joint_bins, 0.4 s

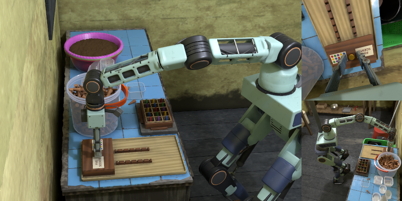R joints 3 77 -38 45 41 68 -10, 681 -189 63, 0 0 -100, 37 93 0, 40. Torso joints 264. Base. Camera 1174 1014 1109, -43 -72 -54, -87 49 3

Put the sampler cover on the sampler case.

128 129 128 127 128 128 128 1 128 128 128 128
